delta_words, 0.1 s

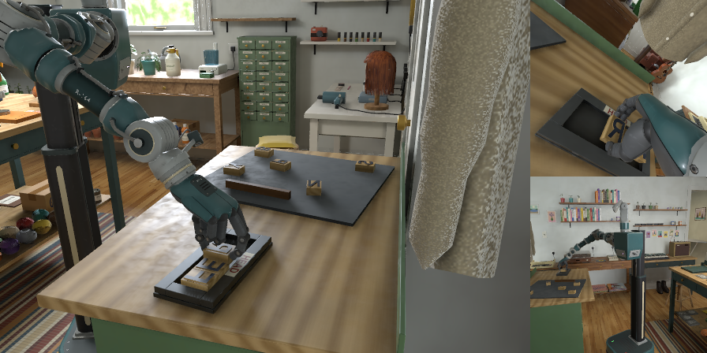R -83 386 682, 4 100 0, 91 -3 -40, 45, tips 15 16 124, 23 75 125, 7 75 125, -10 42 56, -22 41 51. Base. Camera 429, 0 35 94, 100 1 0

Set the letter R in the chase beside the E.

R down 7 near 1 tipaway 0 close 15t501518497i499491498m500491497r500500500l501499500 B500500500
